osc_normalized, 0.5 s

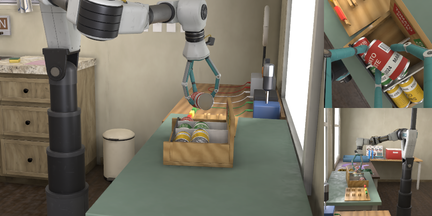R 505 -69 166, 7 29 -96, 45 -86 -23, 55, tips 0 -30 198, 30 19 199, -31 19 199. Base. Camera 615 -1497 441, -16 96 -21, 99 16 1

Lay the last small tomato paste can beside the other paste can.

[0.067, 0.241, -0.153, 0.176, 0.132, -0.432, 0.55, 0.000, 0.000, 0.000, -0.006, 0.000, 0.000, 0.006, 0.006, 0.000, 0.000, 0.000, 0.000]
